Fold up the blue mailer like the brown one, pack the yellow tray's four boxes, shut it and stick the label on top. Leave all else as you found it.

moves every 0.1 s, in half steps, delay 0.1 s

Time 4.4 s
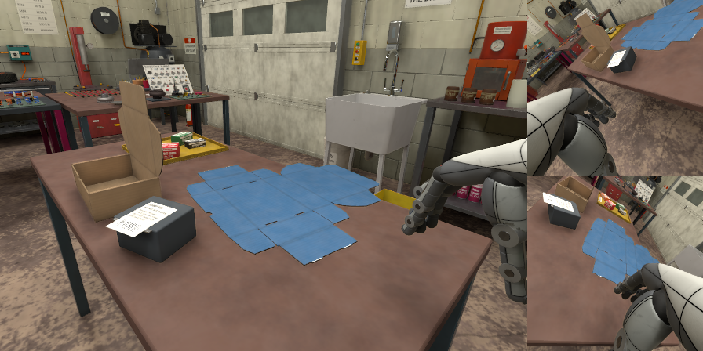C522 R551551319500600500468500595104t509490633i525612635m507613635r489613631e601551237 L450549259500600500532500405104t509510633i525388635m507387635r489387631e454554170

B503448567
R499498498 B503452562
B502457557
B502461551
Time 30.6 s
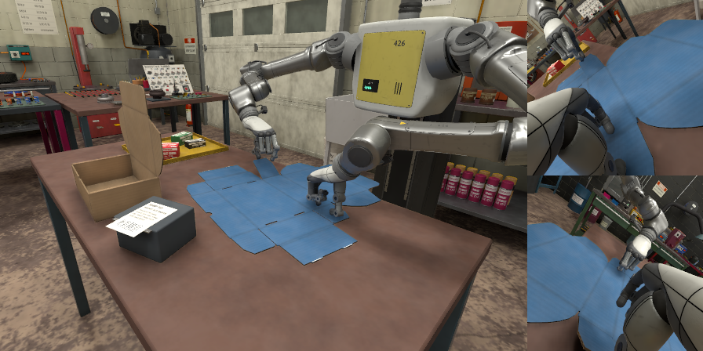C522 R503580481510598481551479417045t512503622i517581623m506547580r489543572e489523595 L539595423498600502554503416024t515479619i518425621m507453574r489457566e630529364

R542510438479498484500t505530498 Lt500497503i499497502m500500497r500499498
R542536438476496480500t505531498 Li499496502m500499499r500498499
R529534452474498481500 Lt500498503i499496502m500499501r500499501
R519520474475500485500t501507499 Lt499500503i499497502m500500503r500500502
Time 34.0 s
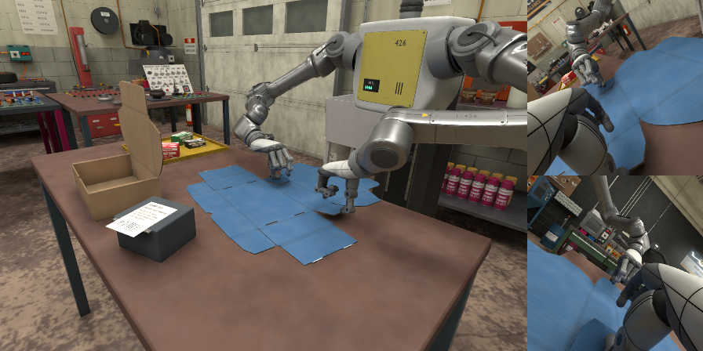C522 R515589462529583453545445430026t515522621i517581623m506547580r489543572e497546587 L543586417492599512553514417035t513487624i517419623m506453580r489456572e638522361

L473464551514502510500t503485497
L469474556518502511500t503481497
L464488561520502511500t504476497
Rt498490503 L466508562522502512500t505472498e476544513
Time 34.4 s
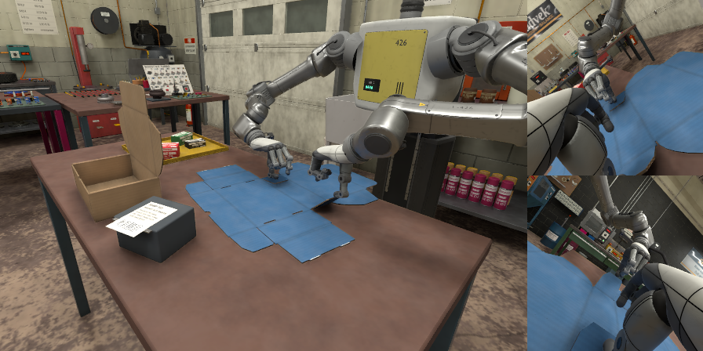C522 R514588463528584453545446429033t514515621i517581623m506547580r489543572e497545588 L538578425486597520552524418043t512495622i517419623m506453580r489456572e636523362

Rt499493504 L466528562526502513500t505470498
Rt499496504 L474552555530502514500t504477501
Rt499495505 L481544536529498518500t500496503
R509510496497500497500t499493505 L491524520523498516500t500501502
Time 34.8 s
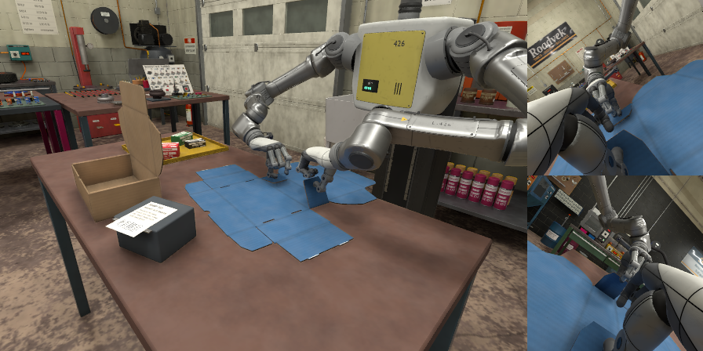C522 R514588464528584454545446429030t514518621i517581623m506547580r489543572e496545588 L531582436479592534548540422012t518464619i517419623m506453580r489456572e631532364

R509494496500500500500t499493505 L494522515519500513500t499506503
R504480499509498504500t499495504 L495522513516500510500t498509503
R500464506518498511500 L495522511513500507500t498511502
R490438516527500517500t500501500 L497520512t498511501
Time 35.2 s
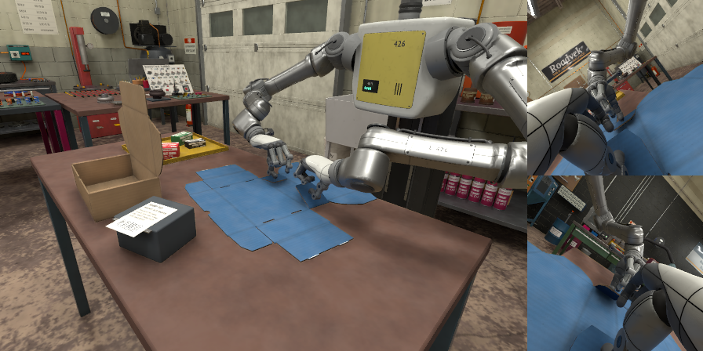C522 R514586464526588459547452426035t513513626i517581623m506547580r489543572e494542587 L529587439471584546545554429018t516470622i517419623m506453580r489456572e634542369

R478416521533502523500t501504498 L498520510501500502500t498510501
R464422505534516519500t501506497 L499516506t499508501
R451448475526534511500t501506497 L501512502t499507501
R443470455519546507500 L502502500499500498500t499508501
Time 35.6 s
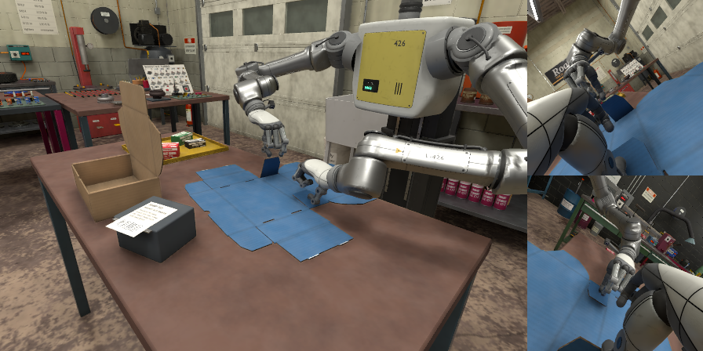C522 R507571466511597479545476414031t514518624i517581623m506547580r489543572e485523585 L529589441470583546544555429024t515476622i517419623m506453580r489456572e634546371

R441480446515550506500 L502488499497500497500t499509501e493478488
R442488444515550506500 L505470497489500493500t499509501e485454476
R440498444516550504500 L508454494481500487500e475430467
R441512446515550500500 L510440486471500482500
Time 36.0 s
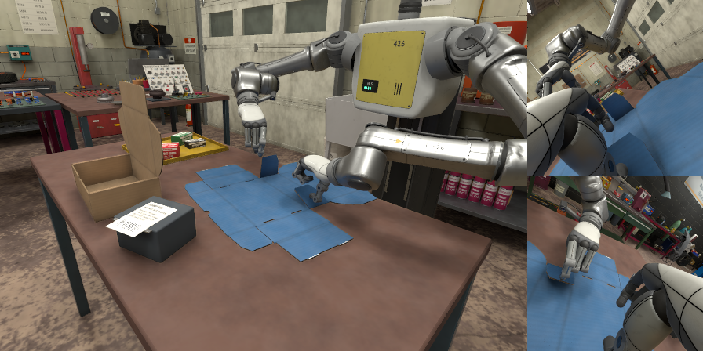C522 R494568455503599490513489401028t515520623i517581623m506547580r489543572e483524575 L529586440474587541547549426032t514484623i517419623m506453580r489456572e632541369

R439522446515550500500 L510424478464500479500t500498500
R439528447515550498500 L482430481466500479500t501496499
R439528447515550498500 L443452490470500480500t501495499
R439530446515550498500 L413480501474500481500
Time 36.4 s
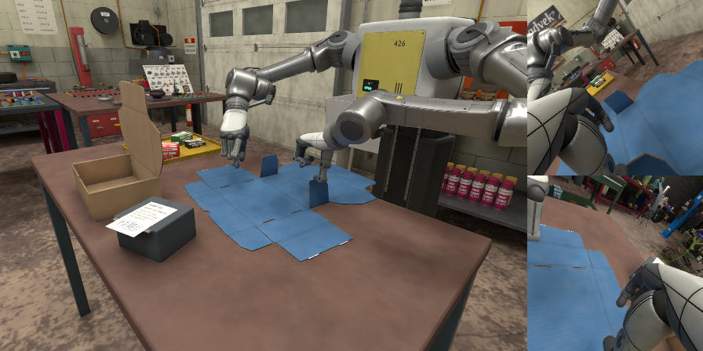C522 R481572444504600500477501403028t515520623i517581623m506547580r489543572e482528560 L528573435487597520552524418030t514482622i517419623m506453580r489456572e625523362

R439530447515550498500 L403498507473500483500
R441534446513546499500e511504406 L424528508480500489500
R445540441511538499500 L457560506
R457544442508526500500 L487576503498500501500
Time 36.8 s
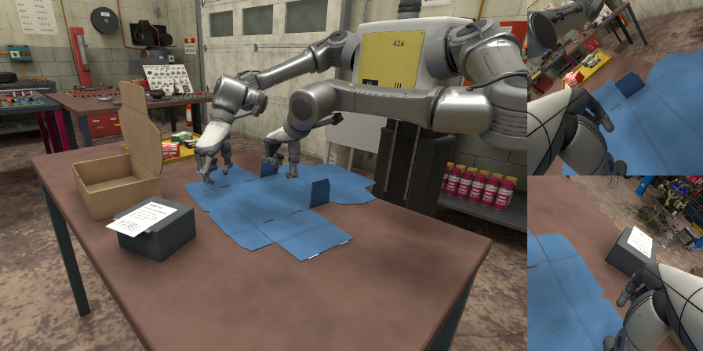C522 R468579433508599509446512417028t515520623i517581623m506547580r489543572e483530541 L511575435498600504553504416028t515480622i517419623m506453580r489456572e601520367

R472544448 L500572500
R484534467 L504548501
R493516488 L503522505
R500504500
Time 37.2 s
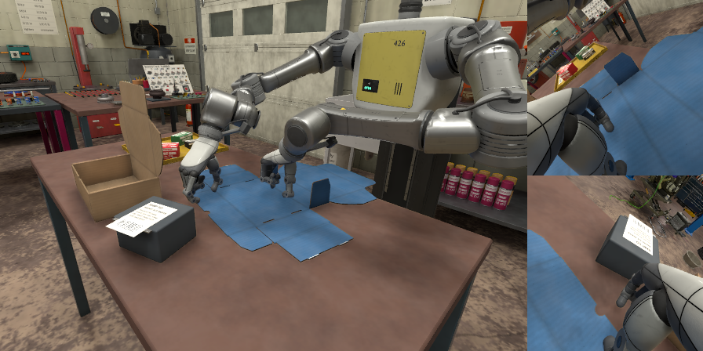C522 R462587424509599511439515422028t515520623i517581623m506547580r489543572e487532527 L510588435498600504553505415028t515480622i517419623m506453580r489456572e599527370

hold
hold
hold
R499506504 L497510503
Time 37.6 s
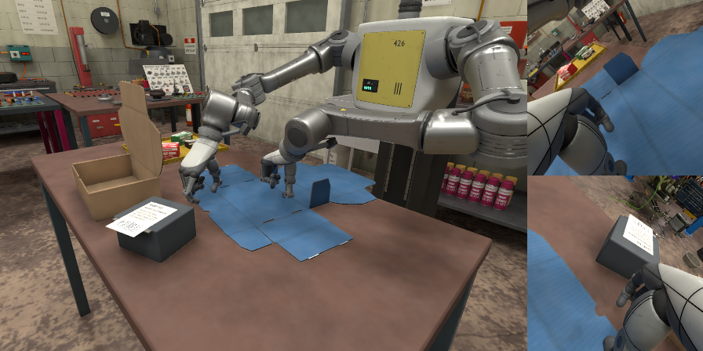C522 R462587424509599511439514422028t515520623i517581623m506547580r489543572e487532527 L510588435497600504553505415028t515480622i517419623m506453580r489456572e599528370

R498512508 L494522509
R498518510 L493528513498498500500
R497522512 L495526513
R497520512 L498522510
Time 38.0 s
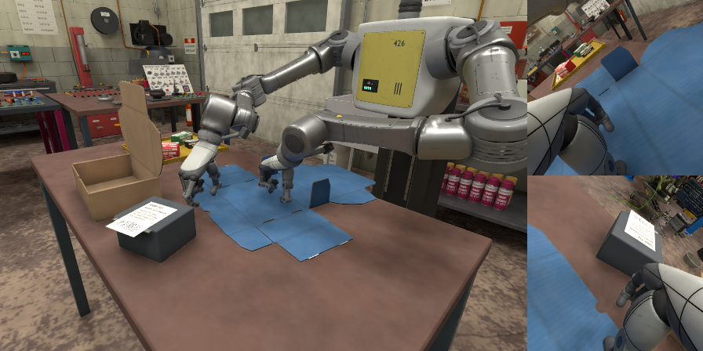C522 R461590425509599511439514422028t515520623i517581623m506547580r489543572e488533527 L508593436498600503554504416028t515480622i517419623m506453580r489456572e598530372

R499516510 L499518504
R501514504 L501520502t500499501
R503514505 L501528502t500499502
R511510507 L502534500
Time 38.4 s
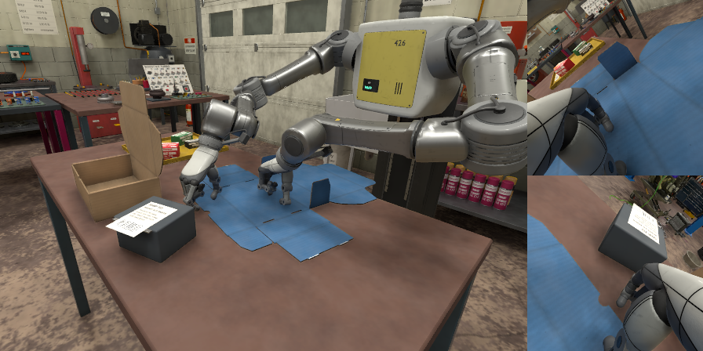C522 R461593426508599511440514422028t515520623i517581623m506547580r489543572e488535529 L508595437497600503554504416029t515481620i517419622m506453580r489456572e597532373

R515506512 L502540500t500498504i500499502
R517504513
R514502512 L502540500t500497505
R508498508508498494500i500496500 Li499499503
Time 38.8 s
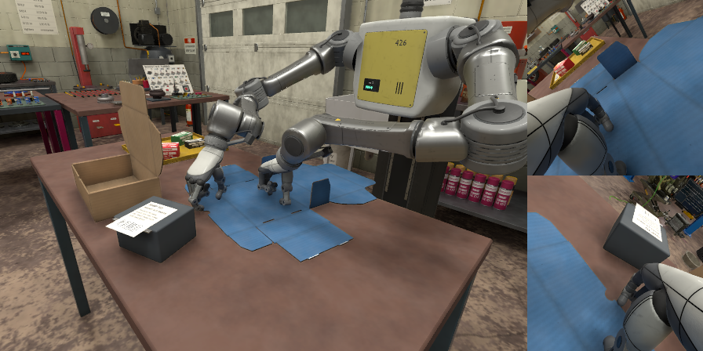C522 R465594428508599510439513422030t515520623i516586624m506547580r489543572e489537531 L508595437497600502554503416029t515481619i517419622m506453580r489456572e597532373

R505488503513498489500i501493500
R506478501518500486500i501490500 Lt500497506i499499504
R508468502520500485500i502487499
R509460504518498486500i502484497 Lt500496507i499498504
